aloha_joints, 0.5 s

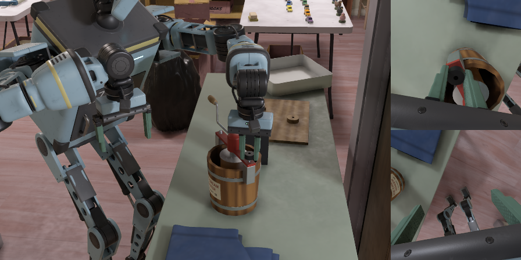R joints 133 50 -82 116 -74 102 -94, 440 -220 307, 0 0 -100, -31 -95 0, 110. L joints 127 3 -97 51 -80 89 167, 635 35 217, 0 0 -100, -87 -49 0, 25. Torso joints 365. Base. Camera 1277 -840 902, -60 63 -49, 73 68 -3
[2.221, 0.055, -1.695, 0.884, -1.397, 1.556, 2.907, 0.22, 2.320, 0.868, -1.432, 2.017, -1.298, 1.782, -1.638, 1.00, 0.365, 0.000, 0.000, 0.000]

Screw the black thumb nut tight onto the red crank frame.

[2.211, 0.055, -1.692, 0.887, -1.409, 1.553, 2.730, 0.00, 2.320, 0.867, -1.432, 2.016, -1.298, 1.783, -1.639, 1.00, 0.365, 0.000, 0.000, 0.000]
